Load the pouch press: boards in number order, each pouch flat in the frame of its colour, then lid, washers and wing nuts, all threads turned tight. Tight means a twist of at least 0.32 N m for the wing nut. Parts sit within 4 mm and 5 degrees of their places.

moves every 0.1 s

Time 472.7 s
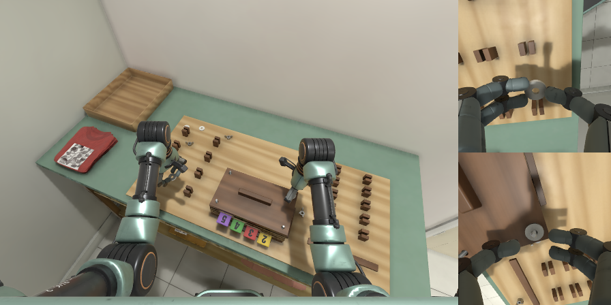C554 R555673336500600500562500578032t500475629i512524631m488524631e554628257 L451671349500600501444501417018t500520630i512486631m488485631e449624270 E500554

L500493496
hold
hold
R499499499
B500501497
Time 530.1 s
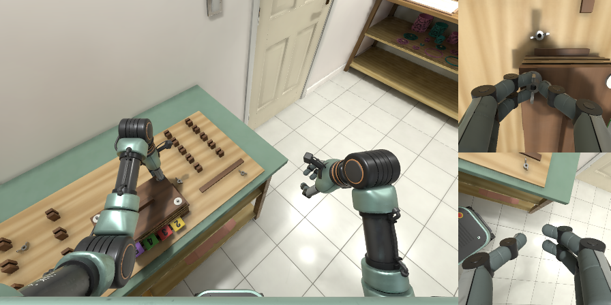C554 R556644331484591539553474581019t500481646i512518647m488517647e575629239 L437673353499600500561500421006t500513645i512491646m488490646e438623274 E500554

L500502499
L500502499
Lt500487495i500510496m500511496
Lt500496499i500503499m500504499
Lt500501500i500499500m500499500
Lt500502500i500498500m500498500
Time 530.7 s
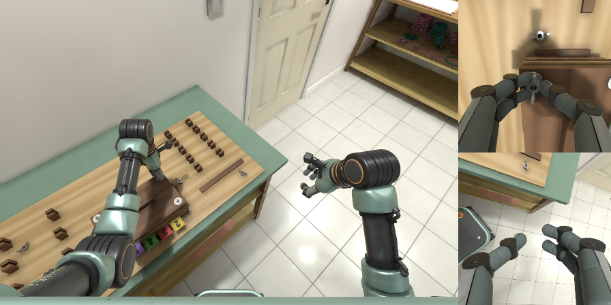C554 R556644331484591539553474581019t500481646i512518647m488517647e575629239 L437674353499600500561500421009t500515646i512490646m488488646e438623274 E500554

Lt500503499i500496500m500497499
Lt500503499i500495500m500496500
Lt500508500i500488501m500490501
Lt500506501i500489501m500490501
Li500493501m500494501
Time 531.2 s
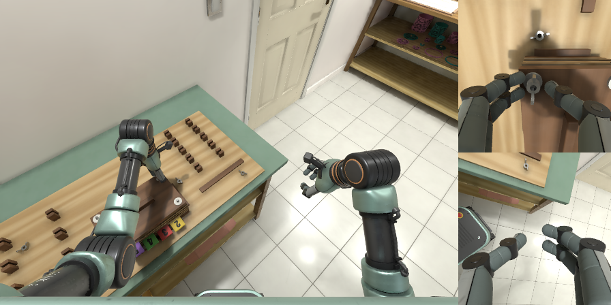C554 R556644331484591539553474581019t500481646i512518647m488517647e575629239 L437675353499600500561500421027t500522645i512479647m488479647e438623274 E500554

Li500498500m500498500
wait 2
L500498499
L500495499
L500492499
L500494499
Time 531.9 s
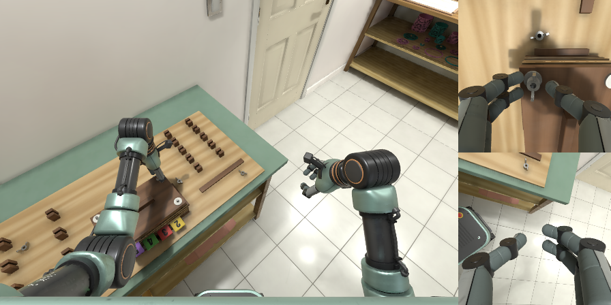C554 R556644331484591539553474581019t500481646i512518647m488517647e575629239 L437673353499600500561500421028t500523646i512478647m488478647e438623274 E500554

hold
hold
L485498499500496500500
L471497500500491499500
L471498509500489499500
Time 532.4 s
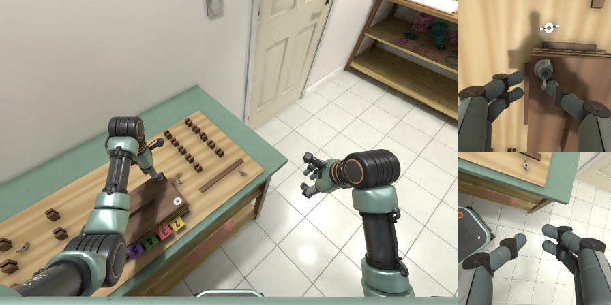C554 R556644331484591539553474581019t500481646i512518647m488517647e574629239 L430672353500600499567499426029t500524646i512478647m488478647e433622274 E500554

L481499519501489500500
L497499524501489500500t500498499
L512499522500488500500
L523499509500488500500t500496499
L527499494501489500500t500498499
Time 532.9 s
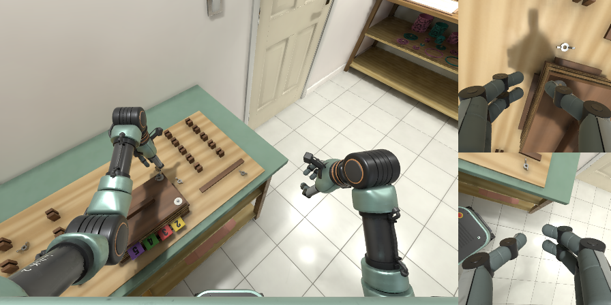C554 R557644331484591539553474581019t500481646i512518647m488517647e575629238 L433672361500600500581500441026t500521645i512478647m488478647e434617282 E500554

L519499478501489500500
L508499469500489500500
L491500470499488500500t500504501
L479501477499488500500t500505502
L472501491499489500500t500507502
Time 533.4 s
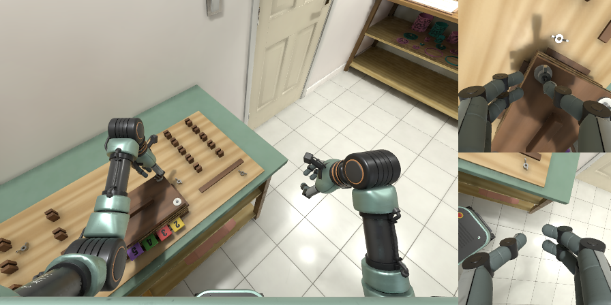C554 R556644331484591539553474581019t500481646i512518647m488517647e574629238 L431672351500600500591500460028t500523645i512478647m488478647e433623272 E500554

L473503504499489500500t500506502
L485500519500489500500
L500500524500489501500t500497500
L516499520501489501500t500495500
L527499508501488500500t500495499
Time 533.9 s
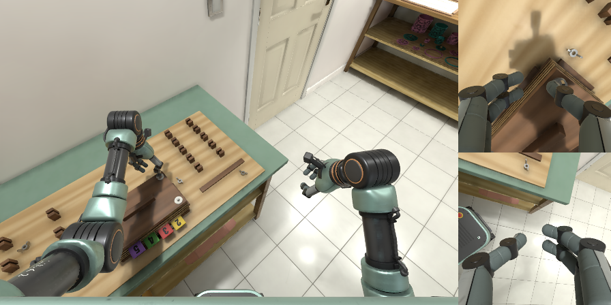C554 R557644331484591539553474581019t500481646i512518647m488517647e575629239 L430672359500600500598500478028t500522646i512478647m488478647e432619280 E500554

L527500490500488500500t500498500
L520500475500488500500t500502500
L503499468500489500500
L488499470500489500500t500504501
L476500481500489500500t500504501
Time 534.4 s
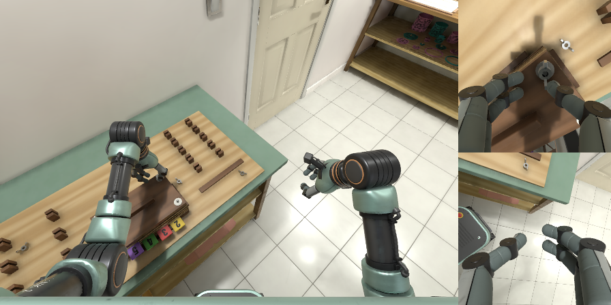C554 R556644331484591539553474581019t500481646i512518647m488517647e574629239 L432672348500600501600500499030t500525646i512478647m488478647e434624270 E500554

L472501497500489500500
L479501513499489500500t500498499
L491500523499489500500t500496499
L507499523500489500500t500495499
L521499515501488500500t500497499
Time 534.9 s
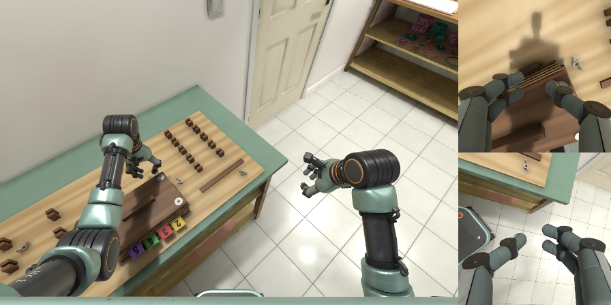C554 R557644331484591539553474581019t500481646i512518647m488517647e575629239 L428673356500600500598500520027t500521645i512478647m488478647e430621276 E500554

L528500499501488500500
L526499484500489500500
L515499472500489500500t500504501
L501500468500489500500t500505502
L487501473499489500500t500506502
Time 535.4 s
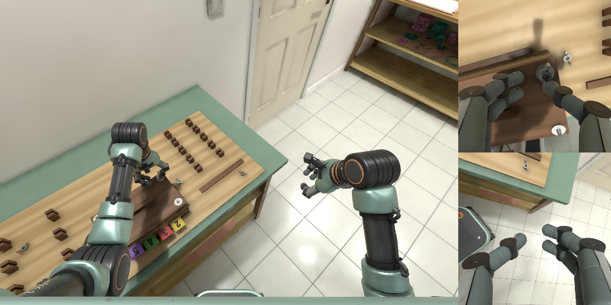C554 R556644331484591539553474581019t500481646i512518647m488517647e575629238 L434673347500600501592500540029t500524646i512478647m488478647e435624269 E500554

L477502483499489500500t500504502
L476500502500489500500t500499500
L481501516499489500500
L497500524499489500500t500495499
L511499524500488500500t500495499
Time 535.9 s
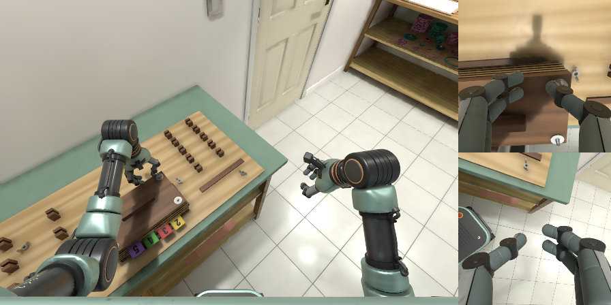C554 R557643331484591539553474581019t500481646i512518647m488517647e575629239 L428673353500600500582500557027t500522645i512478647m488478647e430623273 E500554

L525500511501488500500
L530500495501489500500
L524499479500489500500t500504501
L514499470500489500500t500505501
L498500470500489500500t500506502
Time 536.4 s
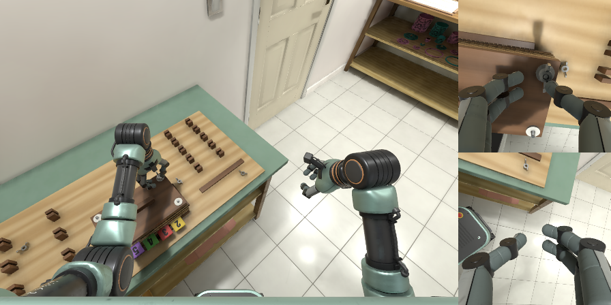C554 R557644331484591539553474581019t500481646i512518647m488517647e575629238 L437673347500600501568499573030t500525646i512478647m488478647e437625268 E500554

L486501476499489500500t500503501
L479500493499489500500
L480500507499490500500t500496499
L485500510500493500500t500495499
Lt500495499
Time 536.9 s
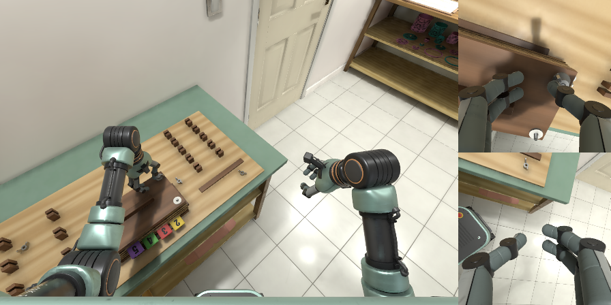C554 R556644331484591539553474581019t500481646i512518647m488517647e574629239 L430673346501600500556500583030t500525646i512478647m488478647e431625267 E500554

Lt500497499
hold
hold
hold
L501499498
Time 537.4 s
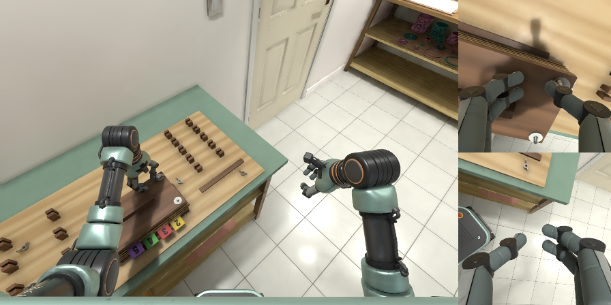C554 R556644331484591539553474581019t500481646i512518647m488517647e575629239 L429673346500600500556500583027t500522645i512478647m488478647e430625267 E500554

Lt500501500
L501500499
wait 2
Lt500501501
L498494498500501500500t500499500i500501500m500502500
L495485496500502500500t500493498i500506498m500506498
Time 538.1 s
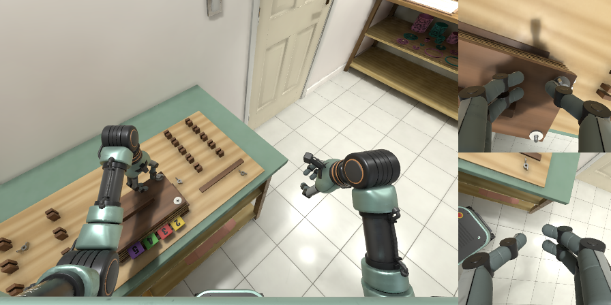C554 R556644331484591539553474581019t500481646i512518647m488517647e575629239 L429672346500600500556500583026t500522645i512478646m488479647e430625267 E500554

L485483492500507500500t500486495i500512497m500512497
L471490485500513500500t500482493i500515495m500514495
L460497479499517500500t500505502i500497501m500497501
L457500478500519500500i500492503
L458500479500519500500m500491503
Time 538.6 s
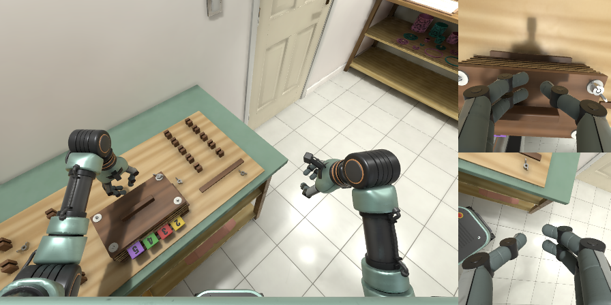C554 R557643331484591539553474581019t500481646i512518647m488517647e575629239 L412669338500600500576500565018t500518644i512483646m488483646e415623260 E500554

L458500479500519500500
L459501479500519500500
L458501478500520500500
L459502479500519500500
L458502479500519500500
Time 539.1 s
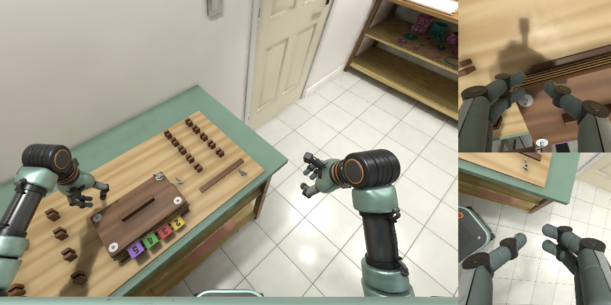C554 R557644331484591539553474581019t500481646i512518647m488517647e575629239 L390670327500600500594500535023t500520645i512481647m488481646e392613249 E500554

L459503479500519500500
L458504478500519500500
L459506478500519500500
L459506479500519500500
L459507479500519500500
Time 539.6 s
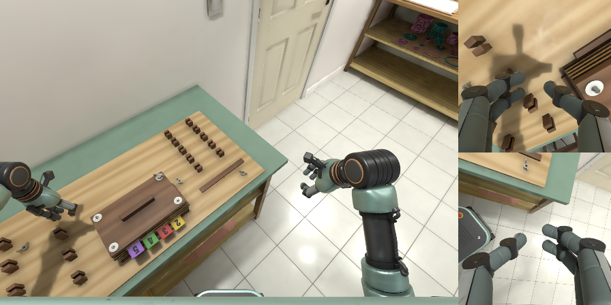C554 R557643331484591539553474581019t500481646i512518647m488517647e575629239 L368673317500600500600500500023t500520645i512481647m488481646e376598240 E500554

L460508479500519500500
L460509479500520500500
L461510480500520500500
L460512479500519501500
L461514480501519501500
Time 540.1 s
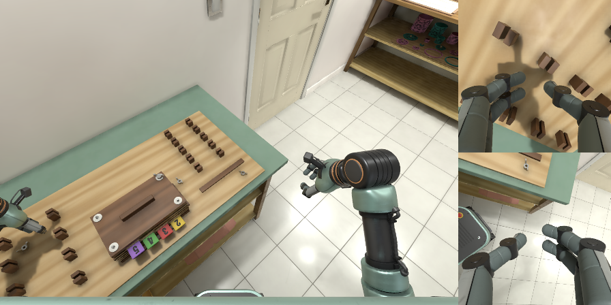C554 R557644331484591539553474581019t500481646i512518647m488517647e575629239 L347679307500600500594500466023t500520645i512481647m488481646e370590237 E500554

L462516480500520500500
L463517480500520500500
L469516483500517500500
L475513486500514501500
L485508492500509501500
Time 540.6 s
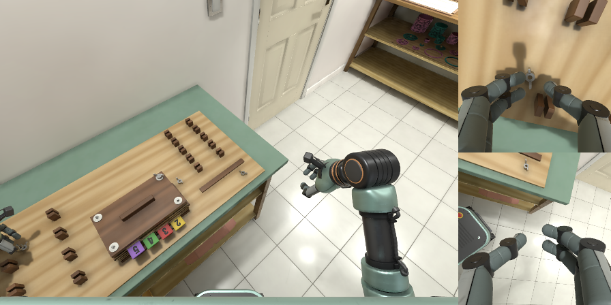C554 R557643331484591539553474581019t500481646i512518647m488517647e575629239 L330688298501600500580499440023t500520645i512481647m488481646e373593241 E500554

hold
hold
L501498499
hold
L500501499500502501500t500501500
L500506500501507501500
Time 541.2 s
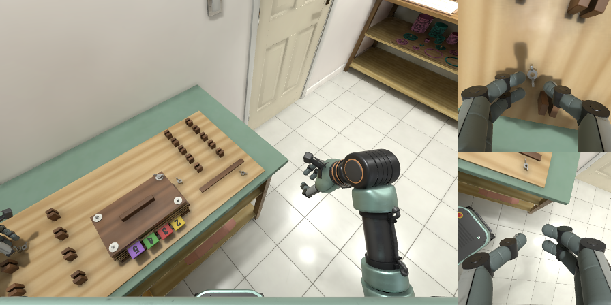C554 R557643331484591539553474581019t500481646i512518647m488517647e575629239 L329688298500600500578500438023t500521645i512481647m488481646e374595242 E500554

L500511500501508501500
L501516500500505500500
L501518499
L501517499
L501511499
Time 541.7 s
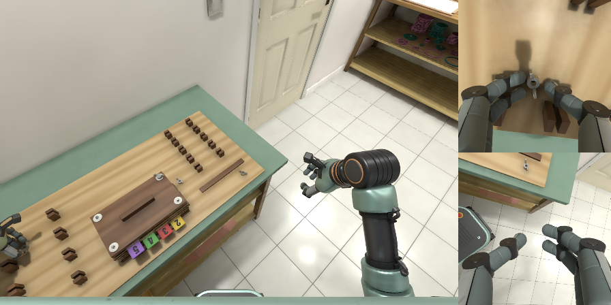C554 R557644331484591539553474581019t500481646i512518647m488517647e575629239 L329697298500600500573500432024t500521645i512481647m488481646e378600249 E500554

L501504499
hold
hold
Lt500496500i500505500m500504500
hold
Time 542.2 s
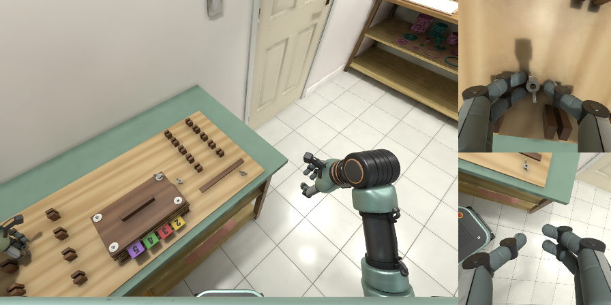C554 R557643331484591539553474581019t500481646i512518647m488517647e575629239 L329698298500600500573500432020t500520645i512482647m488482646e379601250 E500554

L502499499t500496500i500505500m500504500
Lt500496500i500505500m500504500
Lt500496500i500505500m500504500
Lt500496500i500506499m500504500
Lt500496500i500506499m500504500
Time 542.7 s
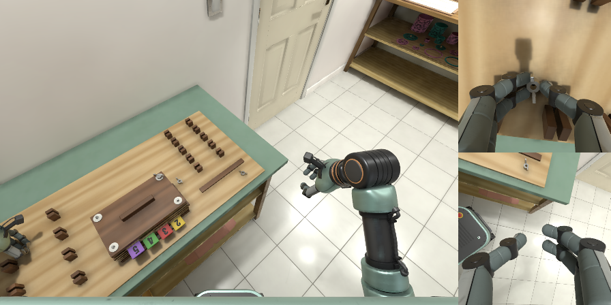C554 R557644331484591539553474581019t500481646i512518647m488517647e575629239 L329698298500600500573500432010t500515646i512488647m488487647e379601250 E500554

Lt500499500i500501500m500499500
Lt500493497i500506498m500505498
Lt500486493i500511495m500510495
Lt500481491i500515493m500515494
Li500515493
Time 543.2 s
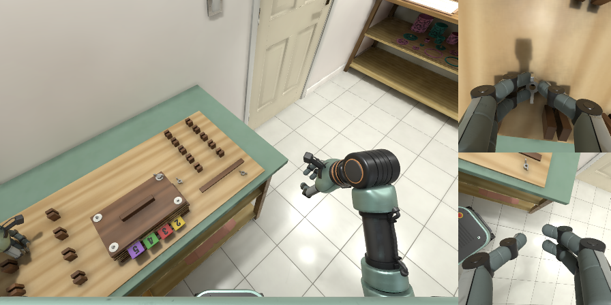C554 R557644331484591539553474581019t500481646i512518647m488517647e575629239 L329699298500600500573500432006t500512644i512489646m488489646e379601250 E500554

Lt500484492
hold
hold
L501486499
L504475499500502500500
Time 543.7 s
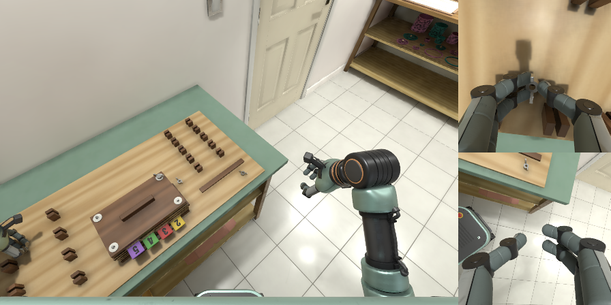C554 R557644331484591539553474581019t500481646i512518647m488517647e575629239 L329695298500600500573500432006t500512644i512489646m488489646e378600248 E500554

L517473498500507501500
L533478497501511500500
L544480496501515500500
L550481497500517499500
L554483497500518499500
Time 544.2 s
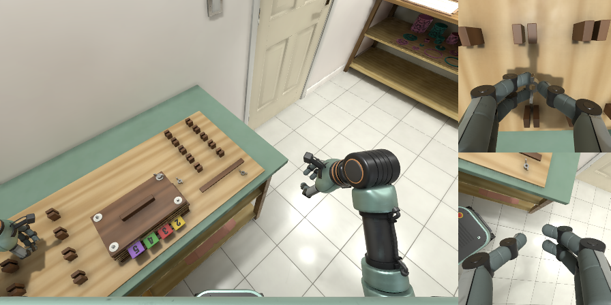C554 R557643331484591539553474581019t500481646i512518647m488517647e575629240 L348685297499600501555501417006t500512644i512489646m488489646e369587232 E500554

L554483498500519499500
L554483497500520499500
L554483497500519499500
L554483496500519500500
L554482496500519500500
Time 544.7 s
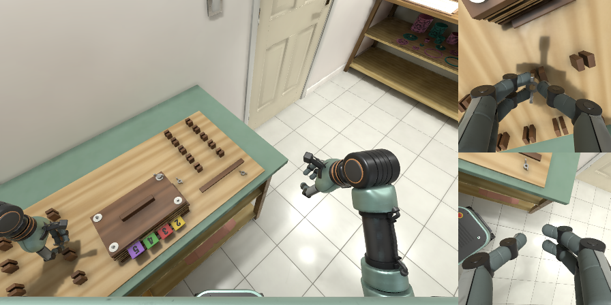C554 R557643331484591539553474581019t500481646i512518647m488517647e575629239 L376677295499600501523501403006t500512644i512489646m488489646e364573231 E500554

L554482496500519499500
L554483497500519499500
L551484497500518500500
L549484497500517500500
L541486497500514500500
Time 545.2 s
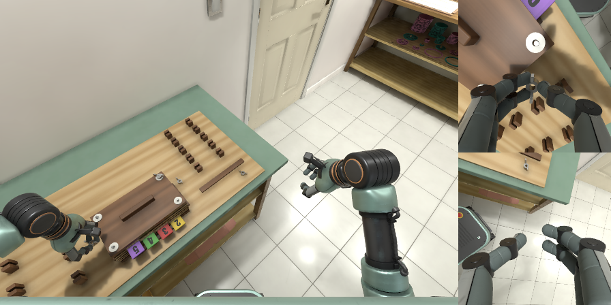C554 R557643331484591539553474581019t500481646i512518647m488517647e575629239 L403669294500600501491501400006t500512644i512489646m488489646e369585225 E500554

L532489498500511500500
L519494499500507500500
L508498499
L502499499
hold
